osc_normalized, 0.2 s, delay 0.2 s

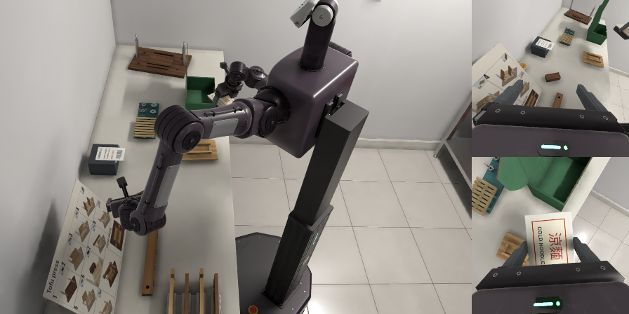R 503 -170 1018, 33 -7 -94, -21 -98 0, 90. L 324 519 1094, 66 -45 -60, -52 -85 7, 110. Base. Camera -386 1009 2180, 38 -58 -72, -77 -63 10

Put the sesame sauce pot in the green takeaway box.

[-0.001, -0.004, 0.000, 0.000, 0.000, 0.000, -0.51, 0.000, -0.003, 0.001, 0.000, 0.000, 0.000, -1.00, 0.112, -0.076, -0.024]
